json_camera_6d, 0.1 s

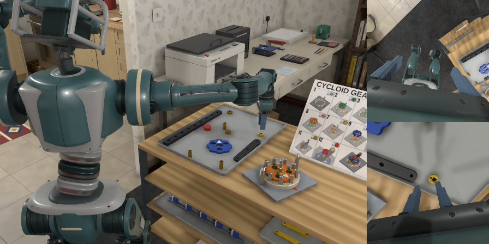R 325 10 1480, 1 89 46, 4 -46 89, 34. L -370 -273 1382, 1 88 47, 100 0 -2, 110. Base. Camera 780, -1 -88 -47
{"right": {"position": [0.325, 0.010, 1.480], "rotation": [-0.999, -0.012, 0.037, 0.038, -0.459, 0.888], "gripper": 0.034}, "left": {"position": [-0.370, -0.273, 1.382], "rotation": [0.016, -0.473, 0.881, 1.000, -0.004, -0.020], "gripper": 0.110}, "base": [0.000, 0.000, 0.000]}

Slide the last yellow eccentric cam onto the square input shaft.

{"right": {"position": [0.324, 0.015, 1.501], "rotation": [-1.000, 0.012, 0.010, 0.003, -0.467, 0.884], "gripper": 0.034}, "left": {"position": [-0.370, -0.273, 1.381], "rotation": [0.016, -0.473, 0.881, 1.000, -0.004, -0.020], "gripper": 0.110}, "base": [0.000, 0.000, 0.000]}
